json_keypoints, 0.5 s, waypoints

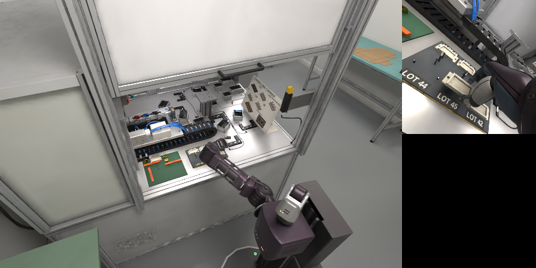R 166 -683 64, 5 1 -100, 15 -99 0, 15, tips 13 20 104, 12 58 105, 5 38 53, -9 35 47, -18 35 43. Base. Camera 460 328 1252, -16 -71 -69, -98 22 0
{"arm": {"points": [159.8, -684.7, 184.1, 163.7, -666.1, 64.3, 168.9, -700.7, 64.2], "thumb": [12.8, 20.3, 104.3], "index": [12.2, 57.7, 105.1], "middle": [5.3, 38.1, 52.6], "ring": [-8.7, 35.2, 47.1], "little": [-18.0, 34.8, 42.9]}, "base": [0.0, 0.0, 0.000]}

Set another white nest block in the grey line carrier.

{"arm": {"points": [159.9, -684.6, 166.1, 164.8, -673.3, 46.3, 167.8, -693.5, 46.2], "thumb": [13.7, 33.3, 101.0], "index": [14.4, 44.5, 101.3], "middle": [5.3, 37.2, 53.5], "ring": [-7.9, 34.6, 47.6], "little": [-17.4, 34.0, 42.8]}}
